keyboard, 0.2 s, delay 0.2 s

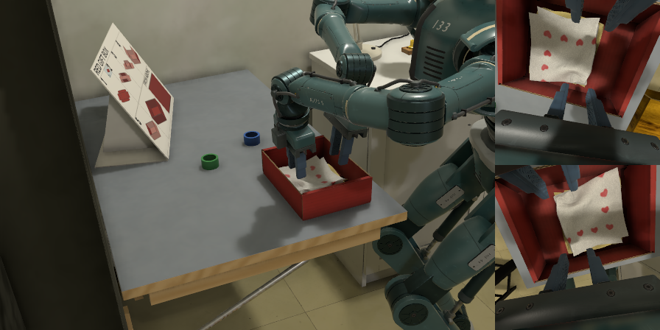R 164 621 1134, -14 99 7, -35 -11 93, 31. L 67 626 1095, 5 98 17, 35 14 -93, 30. Base. Camera 1488, -3 49 87, 100 7 0

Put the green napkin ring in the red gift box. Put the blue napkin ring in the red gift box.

R> a11 r7 w21 k2 e6 l2 z6 L> a15 r9 w10 k1 e3 j1 z6
